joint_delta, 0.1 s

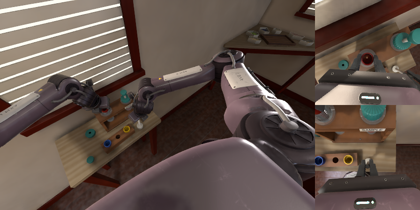R joints 77 46 -100 111 -58 -33 -46, 480 -133 111, 37 9 -92, 23 -97 0, 11. L joints 79 18 -89 78 -65 -23 -59, 599 2 163, 37 -15 -92, -38 -92 0, 37. Torso joints 805. Base. Camera 120 -40 707, 50 -32 -80, -53 -85 0

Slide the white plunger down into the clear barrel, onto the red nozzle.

R500500500501499499502497 L499500500500500500500513 B500500500
